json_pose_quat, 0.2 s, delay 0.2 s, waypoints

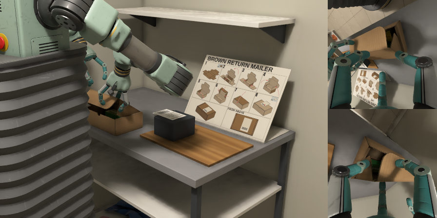R 442 -23 128, 19 41 -89, 18 88 44, 67, tips 0 -42 147, 36 20 146, -36 21 147. L 503 123 185, -2 -46 -89, 16 88 -46, 66, tips 0 41 146, 35 -21 146, -35 -20 146. Base. Camera -742 -944 592, 82 48 -31, 51 -86 1
{"right": {"position": [0.442, -0.023, 0.128], "rotation": [0.076, 0.108, 0.967, 0.220], "gripper": 0.067, "thumb": [0.000, -0.042, 0.147], "index": [0.036, 0.020, 0.146], "middle": [-0.036, 0.021, 0.147]}, "left": {"position": [0.503, 0.123, 0.185], "rotation": [0.006, 0.078, 0.969, -0.236], "gripper": 0.066, "thumb": [0.000, 0.041, 0.146], "index": [0.035, -0.021, 0.146], "middle": [-0.035, -0.020, 0.146]}, "base": [0.000, 0.000, 0.000]}

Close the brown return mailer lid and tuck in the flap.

{"right": {"position": [0.443, -0.023, 0.127], "rotation": [0.075, 0.108, 0.967, 0.220], "thumb": [0.000, -0.041, 0.147], "middle": [-0.035, 0.020, 0.147]}, "left": {"position": [0.545, 0.134, 0.187], "rotation": [0.071, 0.290, 0.934, -0.196], "gripper": 0.067, "thumb": [0.000, 0.042, 0.146], "index": [0.036, -0.021, 0.146], "middle": [-0.036, -0.021, 0.146]}}
